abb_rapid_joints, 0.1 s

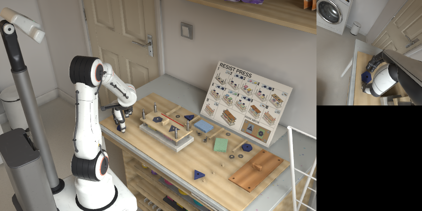R joints -37 9 130 59 27 -101, 390 374 34, 0 0 -100, 28 96 0, 55, tips 21 28 176, 34 105 178, 9 105 178, -14 57 94, -30 55 84. Torso joints 495. Base. Camera -289 -1033 1185, 45 69 -56, 82 -58 -5
MoveAbsJ [-37.3,9.1,129.8,59.0,26.8,-101.1], vmax, fine, tool0;
g_MoveTo 55.3;
Set_thumb [20.8,28.4,176.4];
Set_index [33.7,104.7,177.7];
Set_middle [9.3,105.2,177.9];
Set_ring [-14.1,56.7,93.7];
Set_little [-30.1,55.4,84.3];
Set_torso [495.1];
Set_base [0.0,0.0,0.0];

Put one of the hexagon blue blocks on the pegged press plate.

MoveAbsJ [-37.5,9.6,130.0,60.8,26.0,-102.1], vmax, fine, tool0;
g_MoveTo 54.7;
Set_index [33.7,105.0,177.7];
Set_middle [9.1,105.0,177.3];
Set_ring [-14.1,56.8,93.2];
Set_little [-29.8,55.2,84.2];
